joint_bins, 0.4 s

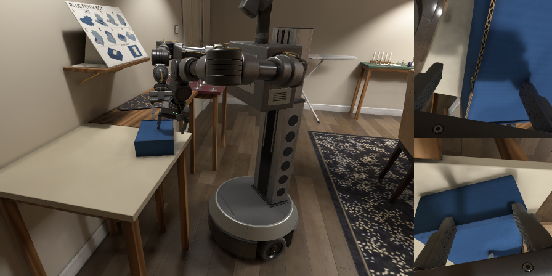R joints 95 29 -95 109 -59 1 96, 518 -67 839, 11 44 -89, -97 26 0, 70. L joints 100 26 -102 112 -58 -2 69, 509 68 830, 15 -36 -92, 93 -25 25, 95. Torso joints 592. Base. Camera 709 1022 1242, -33 -84 -43, -93 36 1

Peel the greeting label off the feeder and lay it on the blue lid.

143 148 136 157 115 131 143 148 144 144 137 139 119 139 134 185 128 128 128 128
